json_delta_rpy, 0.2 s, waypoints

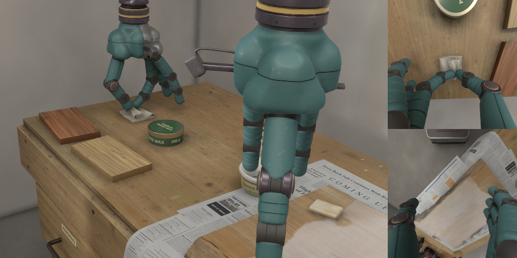R 751 58 234, 0 0 -100, 0 100 0, 202, tips 0 -119 232, 37 116 235, 0 116 235, -37 116 235. L 341 838 46, -1 -1 -100, -74 -68 1, 0, tips 0 23 230, 37 -131 229, 0 -3 232, -37 -131 229. Camera 740 -569 598, -14 90 -40, 99 17 3

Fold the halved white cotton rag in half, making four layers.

{"right": {"position": {"x": -0.1, "y": -0.3, "z": 0.0}, "rotation": {"roll": 0.1, "pitch": 0.0, "yaw": 0.0}}, "left": {"position": {"x": 0.2, "y": 0.0, "z": 0.0}, "grip": 0.17, "thumb": {"thumb_x": 0.0, "thumb_y": 11.0, "thumb_z": 2.0}, "index": {"index_x": 0.0, "index_y": -27.0, "index_z": -17.0}, "middle": {"middle_x": 0.0, "middle_y": -28.0, "middle_z": 3.0}, "ring": {"ring_x": 0.0, "ring_y": -27.0, "ring_z": -17.0}}}
